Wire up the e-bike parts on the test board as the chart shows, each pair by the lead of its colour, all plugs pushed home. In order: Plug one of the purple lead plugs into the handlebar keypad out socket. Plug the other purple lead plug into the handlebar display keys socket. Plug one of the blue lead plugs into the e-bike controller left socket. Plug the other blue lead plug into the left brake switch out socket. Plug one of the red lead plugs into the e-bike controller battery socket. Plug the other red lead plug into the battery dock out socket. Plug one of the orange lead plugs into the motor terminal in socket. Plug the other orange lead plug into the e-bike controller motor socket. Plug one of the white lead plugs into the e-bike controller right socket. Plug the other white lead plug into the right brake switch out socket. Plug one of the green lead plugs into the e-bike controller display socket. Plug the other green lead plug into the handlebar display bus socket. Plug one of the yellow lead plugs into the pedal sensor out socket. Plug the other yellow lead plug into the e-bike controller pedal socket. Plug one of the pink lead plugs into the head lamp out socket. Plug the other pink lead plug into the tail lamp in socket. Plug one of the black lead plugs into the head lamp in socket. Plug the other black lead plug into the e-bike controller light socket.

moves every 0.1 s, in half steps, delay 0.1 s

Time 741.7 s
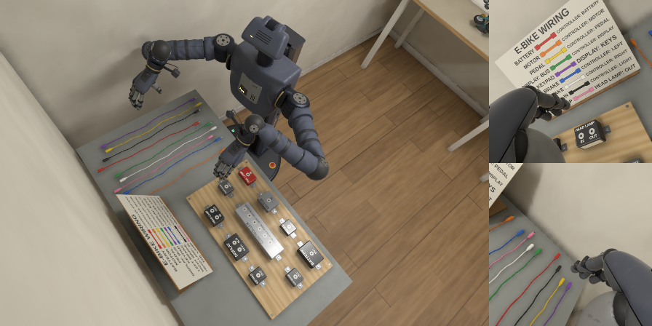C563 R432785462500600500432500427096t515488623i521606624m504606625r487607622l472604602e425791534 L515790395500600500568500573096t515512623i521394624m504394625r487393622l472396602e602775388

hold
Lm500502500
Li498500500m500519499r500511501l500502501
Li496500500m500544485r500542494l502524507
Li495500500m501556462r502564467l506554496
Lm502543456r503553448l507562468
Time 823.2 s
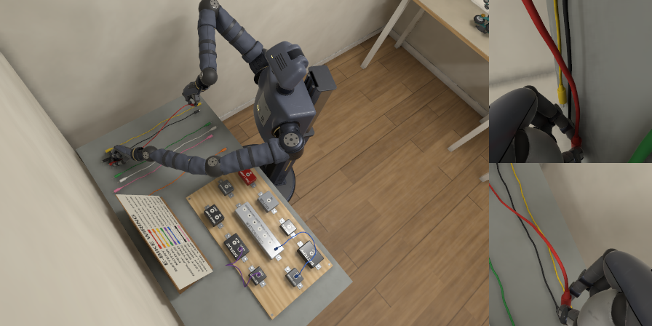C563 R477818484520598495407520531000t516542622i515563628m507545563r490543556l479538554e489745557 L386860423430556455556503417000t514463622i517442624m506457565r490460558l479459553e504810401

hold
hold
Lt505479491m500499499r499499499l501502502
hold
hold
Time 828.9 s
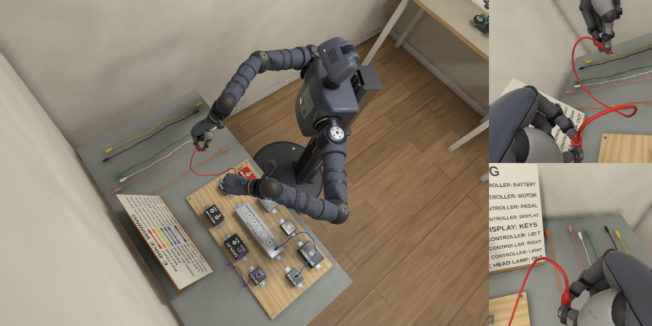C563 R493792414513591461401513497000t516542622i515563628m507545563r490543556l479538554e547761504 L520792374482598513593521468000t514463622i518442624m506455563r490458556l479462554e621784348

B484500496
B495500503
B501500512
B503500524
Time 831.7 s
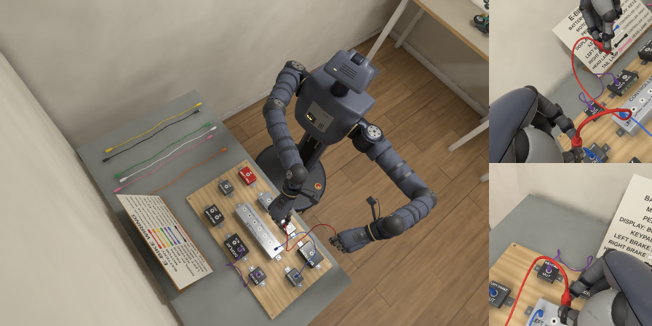C563 R572792337535591478424513436000t516542622i515563628m507545563r490543556l479538554e559761442 L619792323478598500592521532000t514463622i518442624m506455563r490458556l479462554e714784366

R494534496494494500500 L496534495517490501500
R491552492489490499500e456538508 L494552489524486503500
R491562491485488499500e450550508 L494564487530484503500
R491570492485488499500 L494570489532482502500
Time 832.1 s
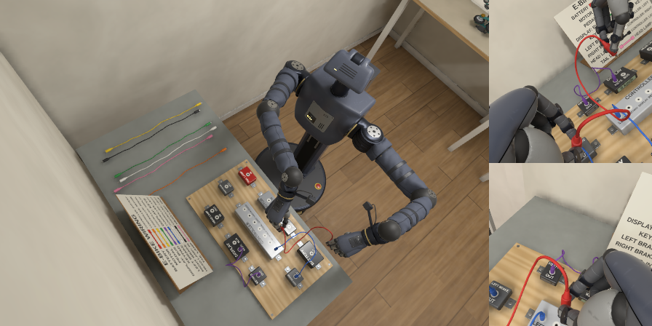C563 R571799336536590475427510433000t516542622i515563628m507545563r490543556l479538554e554765443 L618799322477597509590518540000t514463622i518442624m506455563r490458556l479462554e714785366

R492570494485488499500 L495570491534480501500
R494570496485488499500 L497570491534480501500
R494570496485488499500 L497572492532482502500
R492572496485488499500 L498572494532482502500
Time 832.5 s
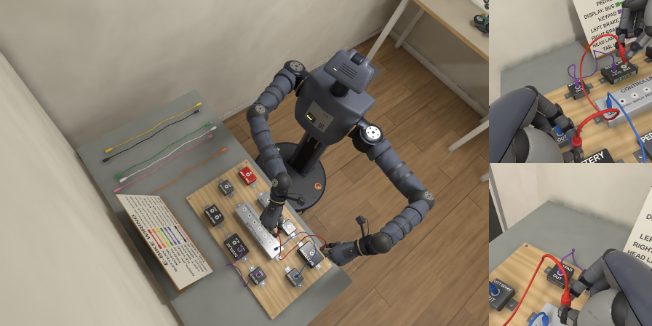C563 R570816334539586468434502425000t516542622i515563628m507545563r490543556l479538554e544776446 L617816320473591532582505557000t514463622i518442624m506455563r490458556l479462554e713787365

R493574498485488499500 L498572494530482503500
R496574501489492497500e482562510 L497574499522488501500e499508498
R499572503493496498500 L499572503513494500500e496510499
R501556502 L501556502
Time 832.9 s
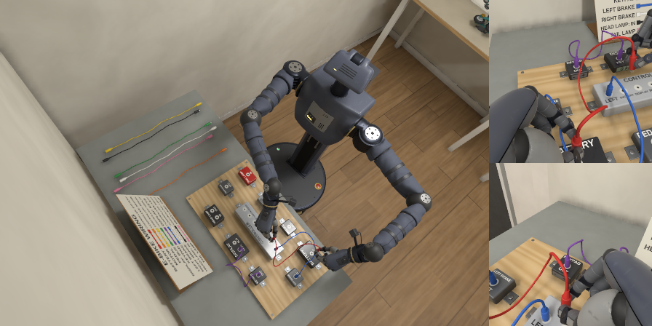C563 R569832334543583463440496420000t516542622i515563628m507545563r490543556l479538554e539788448 L616831320468583546576494565000t514463622i518442624m506455563r490458556l479462554e712789364

R499538503 L501540502500498500500
R499520503 L501520502
hold
hold
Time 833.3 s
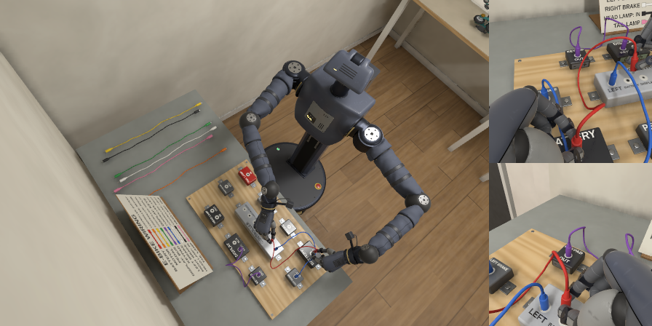C563 R569839334543582463440495420000t516542622i515563628m507545563r490543556l479538554e539794449 L616839320467582546575493566000t514463622i518442624m506455563r490458556l479462554e711791364

hold
R501508502488500508500e492524509 L500506500
R503518503474500517500e487550517 L501514502498502501500
R504524505472500518500 L499520503
R504524505477500514500 L499520503
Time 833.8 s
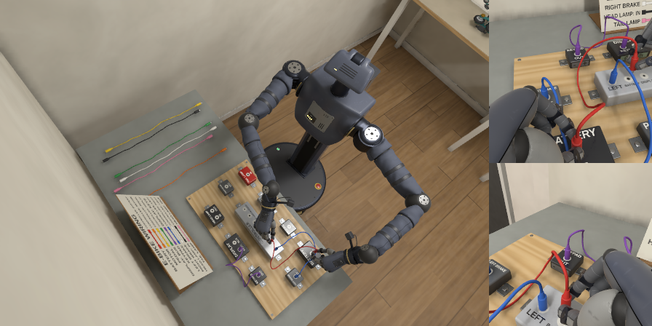C563 R569841334538581456441484421000t516542622i515563628m507545563r490543556l479538554e538799451 L616840320467583546575494565000t514463622i518442624m506455563r490458556l479462554e711791364

R503522503485500507500 L500520500
R504520501 L502518499
R500514500 L500512500
R500512500 L501512502
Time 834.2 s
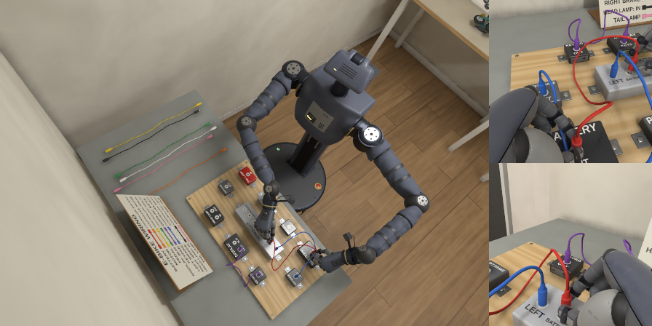C563 R569845334533578447442472423000t516542622i515563628m507545563r490543556l479538554e537807453 L616844321467583546576494565000t514463622i518442624m506455563r490458556l479462554e711792364

R498512501 L501510502500500500500
L500510500
R499508498
hold
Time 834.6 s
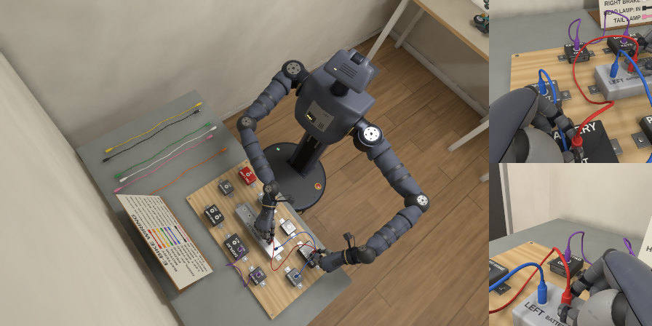C563 R569846334533578446442471424000t517543622i515564628m507545563r490543556l479538554e537808453 L616845321466583545575495565000t515463622i518442624m506455563r490458556l479462554e711792364

hold
hold
hold
R500506500498500501500 L503510501501500504500
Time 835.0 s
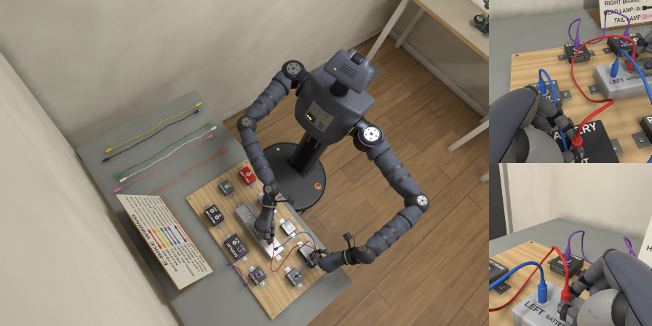C563 R569846334533578446442472424000t519545621i515563628m507545563r490543556l479538554e537808453 L616845321466583545575495565000t515463622i518442624m506455563r490458556l479462554e711792364

R501508502496500501500 L504512501503500508500
R500512500496500501500 L504514499502500506500
R500514500 L502516499501500504500
R500514500 L500518500
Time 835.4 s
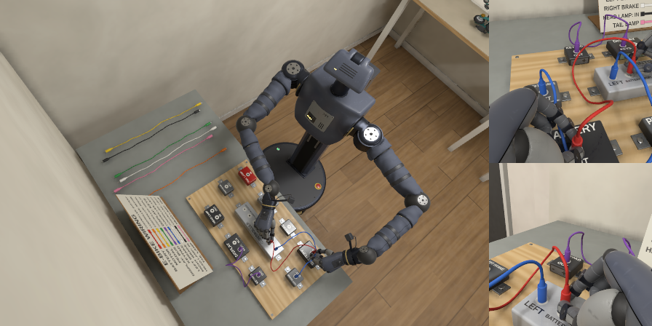C563 R569846335532576444442469424000t519545621i515564628m507545563r490543556l479538554e537810454 L616845320463581546576498566000t515463622i518442624m506455563r490458556l479462554e712793365

R499516498 L500518500
hold
hold
R501512497502500499500
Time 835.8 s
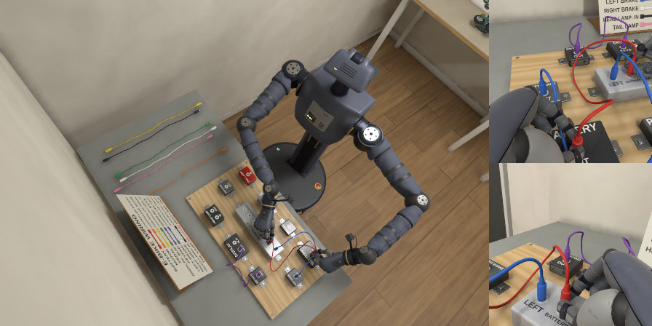C563 R569847335532576444442468425000t520546621i514565628m507545563r490543556l479538554e537811454 L616845320462580545575499566000t516463622i518442624m506455563r490458556l479462554e712793365

hold
R501512497500500500500
R502514499493500504500 L501518502
R504518501489500510500 L503520501502500499500
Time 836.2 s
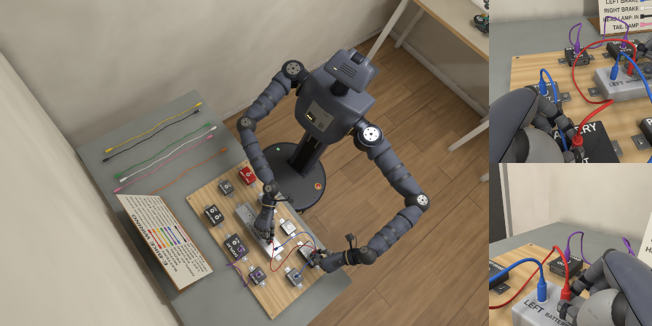C563 R569847335532576443442468425000t520546621i514566628m507545563r490543556l479538554e537812455 L616845320462580546575499566000t516463622i518442624m506455563r490458556l479462554e712793365

R504520501491500509500 L502522499
R503522501496500506500 L502526499
R502522499499500503500 L500526500
R501522496 L500526500
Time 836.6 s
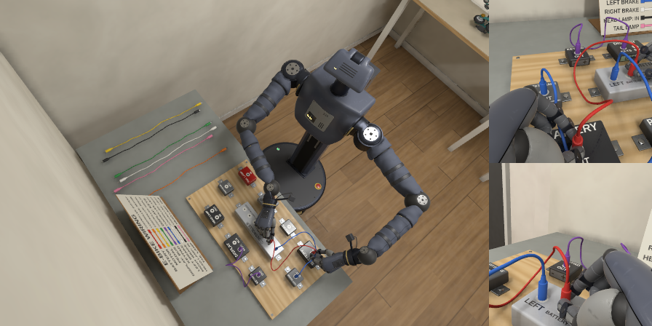C563 R569847335528573437444459428000t520547621i514566628m507545563r490543556l479538554e538817457 L616846320461580546575499566000t516463622i518442624m506455563r490458556l479462554e712793365

hold
Ri504477493 L501520502
R503506495t497512494i504478493e499490496 L501514502
R503500495i503479494 L501508502
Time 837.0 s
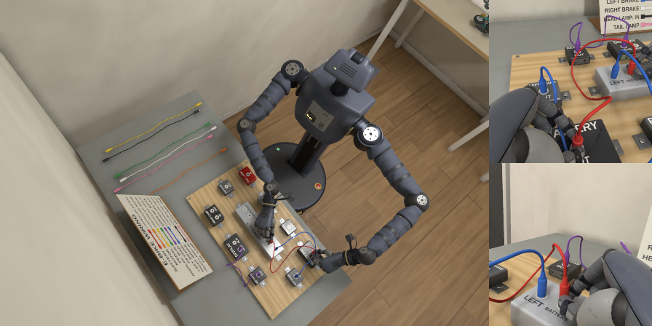C563 R569849336527572437445458428000t521550619i515565628m507545563r490543556l479538554e538818457 L616847320461580545575499566000t516463622i518442624m506455563r490458556l479462554e712793365

R503496495t497512494 L500502500502502499500
R503492497i503480494 L501498502
hold
R503494497
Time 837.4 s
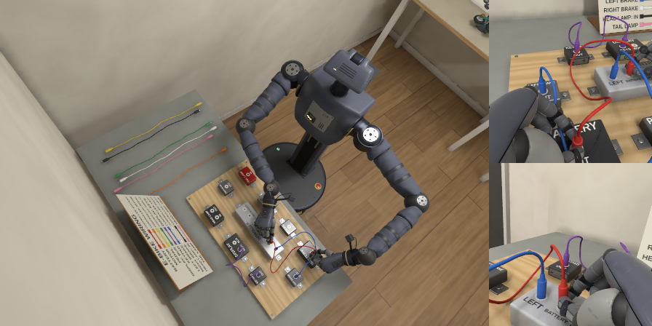C563 R569848335527573437444459428000t521549620i515565628m507545563r490543556l479538554e537816457 L616846320461580546576499565000t515463622i518442624m506455563r490458556l479462554e712793365

hold
L502500499
hold
hold
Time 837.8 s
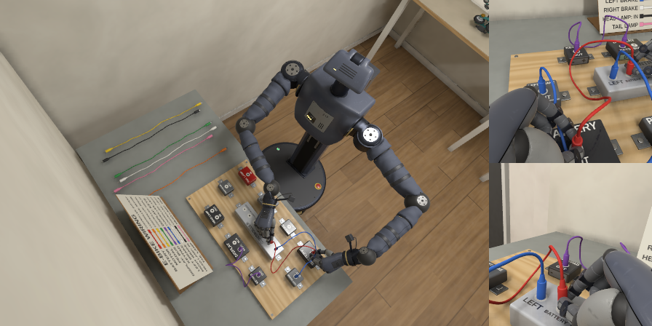C563 R569848335527573438444459428000t521548620i515565628m507545563r490543556l479538554e537816457 L616846320461580547576498565000t515463622i518442624m506455563r490458556l479462554e712793365

L500504500501500497500
L500508500505500496500
L500510500505500496500
L500514500
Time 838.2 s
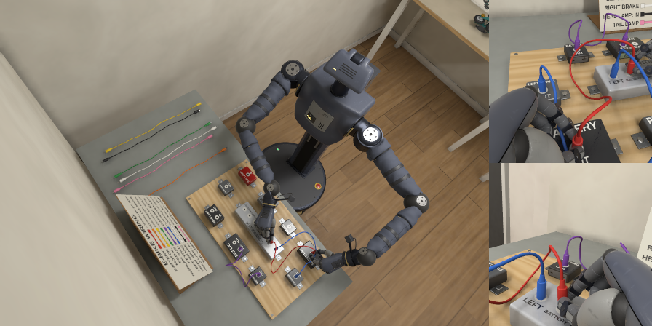C563 R569848335527573438444459428000t521548620i515565628m507545563r490543556l479538554e537816457 L616846320463579548576496565000t515463622i518442624m506455563r490458556l479462554e711793364

L500518500
L500520500
L500522500
L501522502
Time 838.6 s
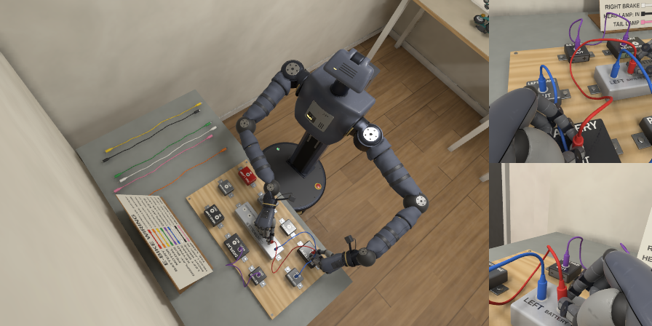C563 R569848335527573437445459428000t520549620i515565628m507545563r490543556l479538554e538816457 L616847320462579548575496566000t516464623i518443624m506455563r490458556l479462554e711794364

L501522502
hold
Ri503484495 L501514502
L501506502
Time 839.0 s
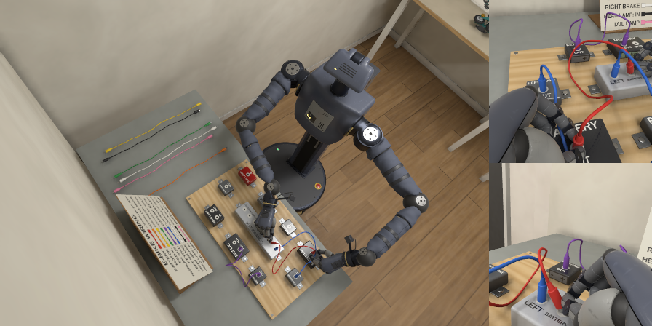C563 R570847335527573437445458428000t518552619i515559627m507545563r490543556l479538554e537816457 L616847320462579548575496566000t517464622i518443624m506455563r490458556l479462554e711794364

L501504502
hold
hold
R500500500 L500500500500500500500
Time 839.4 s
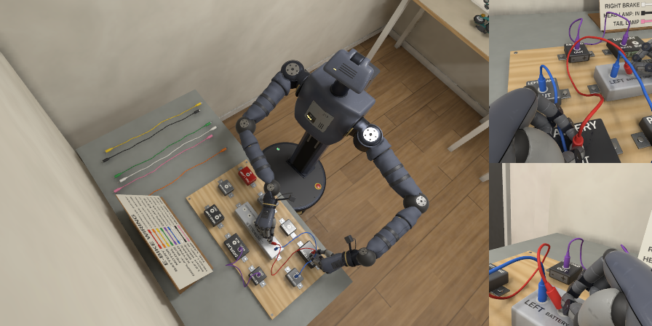C563 R569847335527573437445459428000t518552619i516559627m507545563r490543556l479538554e538816456 L616847320463579548575495565000t516464622i518443624m506455563r490458556l479462554e711793364

hold
hold
hold
hold
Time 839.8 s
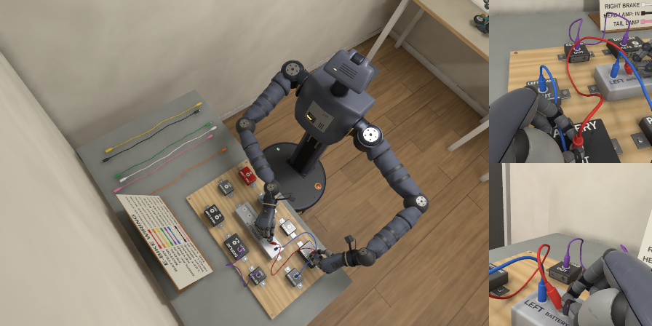C563 R569847335527573437445459428000t518552619i516559627m507545563r490543556l479538554e537816457 L616846320463579548575496565000t516464622i518443624m506455563r490458556l479462554e711793364

hold
hold
Rt497486505i499500499m499499508r500498507l500501504
Rt497476505i499506499
Rl500501504
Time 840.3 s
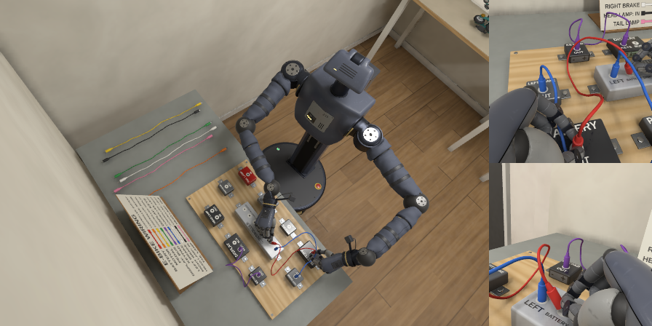C563 R569847335527573437445459428000t517548621i516559626m506544566r490541559l479538556e537816457 L616847320463579548575496565000t516464622i518443624m506455563r490458556l479462554e711793364

Ri499507500
Rm500500502r500500502
Rt499494501m500500502r500500502
Rt499494502m500500502r500500502
